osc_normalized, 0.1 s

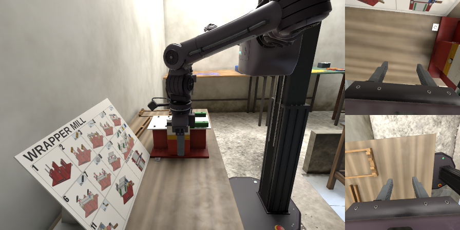R 400 -268 152, 0 0 -100, -100 1 0, 47. L 428 402 132, 0 0 -100, -1 -100 0, 70. Base. Camera 406 954 440, 8 -94 -34, -100 -7 -4

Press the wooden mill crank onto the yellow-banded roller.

[0.000, 0.000, 0.000, 0.000, 0.000, 0.000, 0.14, 0.002, -0.003, -0.002, 0.000, 0.000, 0.000, -0.28, 0.000, 0.000, 0.000]
